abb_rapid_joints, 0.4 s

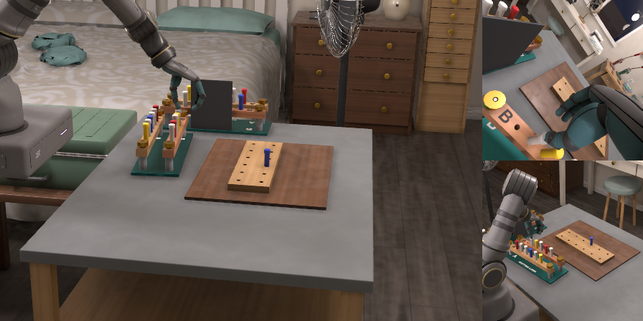R joints 3 34 54 113 -85 49 96, 435 264 116, 0 -8 -100, 100 9 0, 27, tips 13 20 105, 18 59 105, 3 60 105. Torso joints 514. Base. Camera 834 -1588 662, -13 93 -34, 99 15 2
MoveAbsJ [2.9,34.2,53.8,113.4,-85.1,48.7,96.3], vmax, fine, tool0;
g_MoveTo 26.8;
Set_thumb [13.1,20.2,104.6];
Set_index [17.5,59.4,105.3];
Set_middle [3.4,60.0,105.2];
Set_torso [514.1];
Set_base [0.0,0.0,0.0];

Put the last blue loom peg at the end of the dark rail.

MoveAbsJ [7.5,33.7,52.8,110.6,-83.6,45.2,90.2], vmax, fine, tool0;
g_MoveTo 28.6;
Set_thumb [12.7,18.5,104.6];
Set_index [17.5,59.2,105.3];
Set_middle [3.2,60.3,105.2];
